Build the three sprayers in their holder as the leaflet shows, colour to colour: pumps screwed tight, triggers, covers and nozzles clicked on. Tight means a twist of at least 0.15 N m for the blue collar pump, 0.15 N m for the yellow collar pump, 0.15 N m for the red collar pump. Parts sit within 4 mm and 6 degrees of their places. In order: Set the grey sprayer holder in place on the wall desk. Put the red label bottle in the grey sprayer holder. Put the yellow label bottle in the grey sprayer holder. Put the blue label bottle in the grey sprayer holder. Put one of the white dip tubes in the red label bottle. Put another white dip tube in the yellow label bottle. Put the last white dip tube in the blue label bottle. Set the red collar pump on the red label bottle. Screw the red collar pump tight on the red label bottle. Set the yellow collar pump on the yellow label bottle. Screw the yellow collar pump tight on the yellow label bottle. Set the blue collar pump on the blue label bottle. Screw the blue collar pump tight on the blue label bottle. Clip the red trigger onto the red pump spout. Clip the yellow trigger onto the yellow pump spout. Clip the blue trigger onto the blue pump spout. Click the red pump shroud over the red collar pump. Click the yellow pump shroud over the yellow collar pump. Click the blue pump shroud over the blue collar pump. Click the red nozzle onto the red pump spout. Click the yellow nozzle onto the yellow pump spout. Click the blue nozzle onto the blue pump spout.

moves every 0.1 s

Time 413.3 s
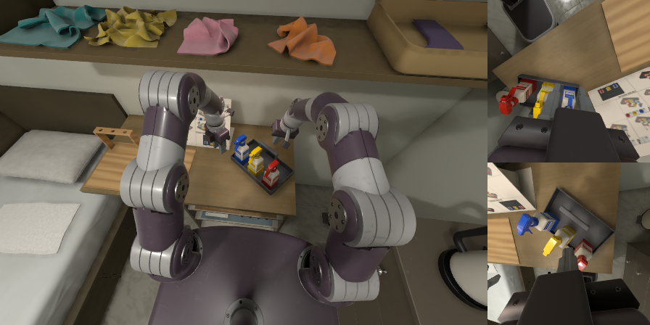C556 R533661381478595522598522501000e547568311 L472663371499600499430500571034e465559320

hold
hold
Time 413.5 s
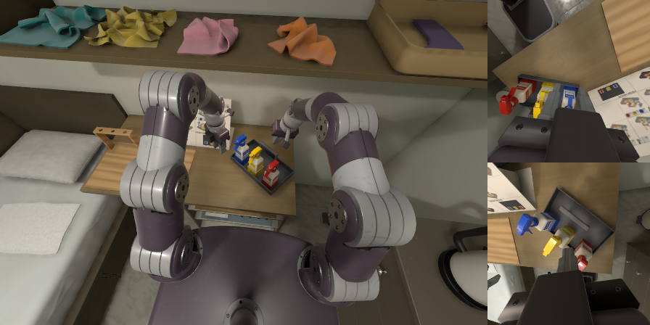C556 R533661381478595522598522501000e547568311 L472663371499600499430500571034e465559320

done
